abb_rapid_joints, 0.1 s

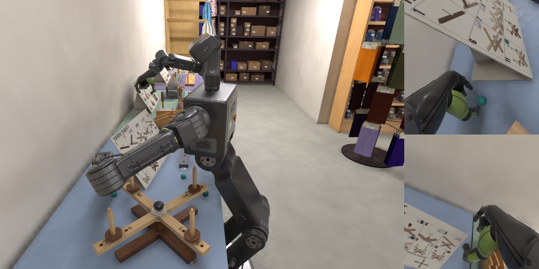R joints 115 65 -90 117 -99 82 -127, 462 -264 375, 1 1 -100, 100 0 1, 39, tips 15 10 115, 15 84 115, 6 43 74, -10 41 66, -21 39 60. L joints 67 58 -94 110 65 -36 8, 438 168 56, -1 -1 -100, -64 77 0, 27, tips 15 -18 125, 15 -76 126, 7 -44 75, -10 -40 66, -21 -39 59. Torso joints 464. Base. Camera -213 1007 772, 24 -88 -42, -96 -27 1
T_ROB_R: MoveAbsJ [115.3,65.4,-90.0,117.3,-99.3,82.0,-127.4], vmax, fine, tool0;
T_ROB_R: g_MoveTo 38.8;
T_ROB_R: Set_thumb [15.0,9.8,115.2];
T_ROB_R: Set_index [14.8,83.7,115.5];
T_ROB_R: Set_middle [6.1,43.5,74.5];
T_ROB_R: Set_ring [-9.6,40.7,65.8];
T_ROB_R: Set_little [-21.4,38.7,59.7];
T_ROB_L: MoveAbsJ [66.9,57.8,-94.1,109.6,65.2,-35.5,8.1], vmax, fine, tool0;
T_ROB_L: g_MoveTo 27.4;
T_ROB_L: Set_thumb [14.8,-17.6,124.7];
T_ROB_L: Set_index [15.1,-76.5,125.6];
T_ROB_L: Set_middle [6.6,-43.6,74.5];
T_ROB_L: Set_ring [-10.1,-40.3,66.1];
T_ROB_L: Set_little [-21.3,-39.2,59.4];
Set_torso [464.1];
Set_base [0.0,0.0,0.0];

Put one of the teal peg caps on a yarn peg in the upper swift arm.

T_ROB_R: g_MoveTo 39.1;
T_ROB_R: Set_thumb [15.2,10.6,114.3];
T_ROB_R: Set_index [14.8,83.5,115.5];
T_ROB_R: Set_middle [6.1,43.5,74.6];
T_ROB_R: Set_little [-21.2,38.6,59.8];
T_ROB_L: MoveAbsJ [63.7,56.2,-94.6,106.6,62.6,-32.5,8.0], vmax, fine, tool0;
T_ROB_L: g_MoveTo 27.2;
T_ROB_L: Set_thumb [14.8,-17.5,124.7];
T_ROB_L: Set_index [15.8,-76.3,125.5];
T_ROB_L: Set_middle [6.6,-43.6,74.6];
T_ROB_L: Set_ring [-10.1,-40.3,66.8];
T_ROB_L: Set_little [-20.6,-39.3,59.4];
Set_base [-0.1,-0.2,0.0];
